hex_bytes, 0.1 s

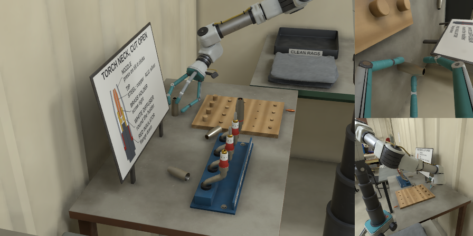R -23 822 1613, -51 52 -69, -68 -73 -5, 53, tips 0 -33 199, 28 16 200, -29 17 200. Base. Camera 869, -1 48 88, 100 2 0

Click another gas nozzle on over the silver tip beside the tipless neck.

8258577A88457D47FBB13800800800800800800800800800800800800
